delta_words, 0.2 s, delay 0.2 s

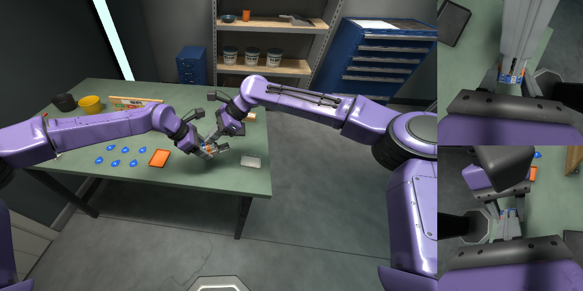R -31 415 414, -61 78 -11, -18 -1 98, 3. L -42 466 408, 59 80 11, 18 1 -98, 48. Camera 578, 0 73 68, 100 0 0

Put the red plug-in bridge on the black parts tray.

R right 6 up 30 away 1 tipaway 0 close 3 L down 4 tipleft 1 close 10
